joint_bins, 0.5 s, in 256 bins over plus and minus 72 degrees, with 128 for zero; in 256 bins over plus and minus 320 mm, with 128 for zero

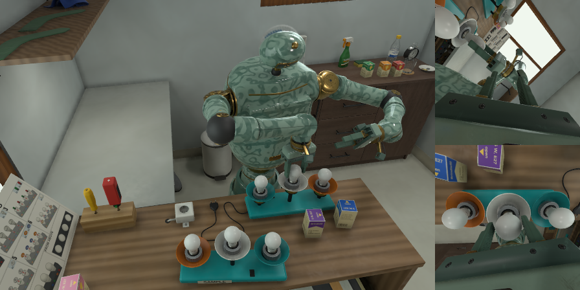R joints 118 20 -101 119 -104 93 -114, 371 -36 187, 0 0 -100, 4 -100 0, 58. L joints 56 69 -50 125 -33 46 28, 399 118 304, 2 -100 0, 50 1 87, 42. Torso joints 279. Base. Camera 1064 -539 949, -76 22 -61, 31 95 -3

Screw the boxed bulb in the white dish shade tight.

132 127 124 128 132 123 63 103 128 128 128 128 128 128 128 97 128 128 128 128
